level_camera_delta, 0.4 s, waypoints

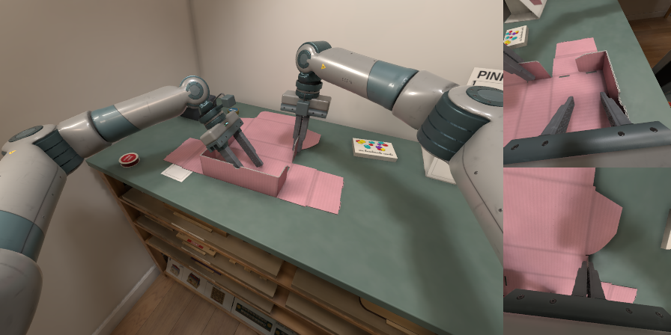R 147 393 566, -3 100 -6, 92 0 -40, 3. L 5 405 465, 58 78 -25, -40 0 -92, 64. Base. Head 12 40. Camera 425, 0 65 76, 100 0 0

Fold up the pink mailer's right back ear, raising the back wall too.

R490483478512500494501 L500513500500500502499 B500500500
